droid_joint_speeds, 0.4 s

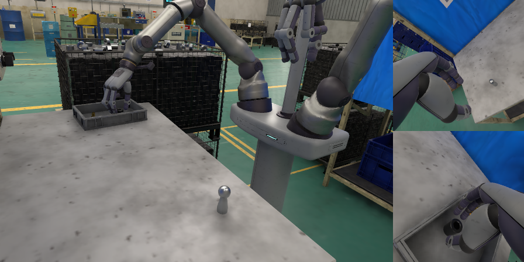R joints 1 39 90 -4 18 -29, 626 -257 48, 0 0 -100, 90 43 0, 45, tips 16 21 137, 25 82 138, 6 82 138, -11 31 88. L joints -5 1 95 -34 51 9, 469 388 344, 0 15 -99, -100 1 0, 46, tips 16 -20 137, 25 -83 138, 6 -82 138, -11 -31 88. Camera 939 746 405, -51 -76 -39, -84 53 6

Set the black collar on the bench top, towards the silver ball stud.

[0.01, 0.02, 0.01, 0.01, -0.03, -0.02, 0.64, 0.000, 0.018, 0.000, 0.000, -0.010, 0.000, 0.000, -0.010, 0.000, 0.000, 0.000, 0.000, 0.00, 0.00, 0.00, 0.00, 0.00, 0.00, 0.56, 0.000, 0.000, 0.000, 0.000, 0.000, 0.000, 0.000, 0.000, 0.000, 0.000, 0.000, 0.000]
